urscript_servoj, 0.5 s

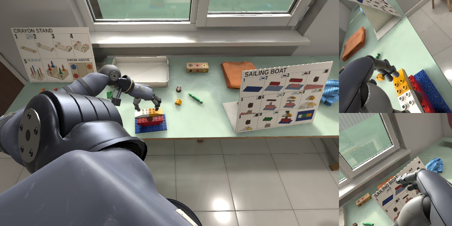R joints 47 26 -18 126 -124 83 -102, 501 -45 1236, 4 85 -53, 100 -2 3, 96, tips 15 -12 123, 21 106 124, 4 106 125, -13 107 122, -28 104 102. L joints -46 46 39 115 83 -60 -48, 312 448 881, 3 1 -100, -82 57 -2, 63, tips 15 -8 125, 23 -86 126, 7 -86 125, -10 -41 65, -22 -40 59. Torso joints 754. Base. Head 49 54. Camera 98 55 1455, 38 44 -81, 75 -66 0
servoj([0.8181, 0.4482, -0.3167, 2.2009, -2.1572, 1.4531, -1.7785]) # right
rq_move(0) # right
set_thumb([0.015, -0.012, 0.123]) # right
set_index([0.021, 0.106, 0.124]) # right
set_middle([0.004, 0.106, 0.125]) # right
set_ring([-0.013, 0.107, 0.122]) # right
set_little([-0.028, 0.104, 0.102]) # right
servoj([-0.8075, 0.8044, 0.6867, 2.0098, 1.4561, -1.0501, -0.8313]) # left
rq_move(87) # left
set_thumb([0.015, -0.008, 0.125]) # left
set_index([0.023, -0.086, 0.126]) # left
set_middle([0.007, -0.086, 0.125]) # left
set_ring([-0.010, -0.041, 0.065]) # left
set_little([-0.022, -0.040, 0.059]) # left
set_torso([0.754])
set_base([0.000, 0.000, 0.0000])
set_head([0.8493, 0.9506])

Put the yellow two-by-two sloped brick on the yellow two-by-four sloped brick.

servoj([0.8150, 0.4493, -0.3160, 2.2011, -2.1573, 1.4510, -1.7803]) # right
servoj([-0.8038, 0.8324, 0.7313, 2.0419, 1.4545, -1.0791, -0.7491]) # left
rq_move(103) # left
set_thumb([0.015, -0.014, 0.125]) # left
set_index([0.023, -0.084, 0.126]) # left
set_middle([0.007, -0.082, 0.125]) # left
set_little([-0.021, -0.040, 0.059]) # left
set_base([0.000, 0.000, 0.0003])
